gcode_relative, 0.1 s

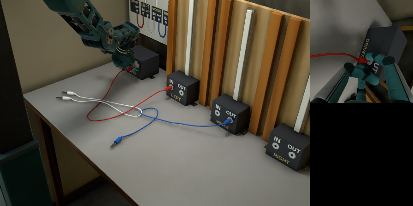R 555 301 880, 51 31 -80, 86 -19 48, 32, tips 0 30 106, 18 11 152, -19 11 152. Base. Camera -310 -824 1638, 56 61 -56, 74 -67 1

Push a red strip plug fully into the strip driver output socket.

G91 G1 X-5.5 Y0.5 Z-0.6 A0.0 B0.0 C0.0 S31.9
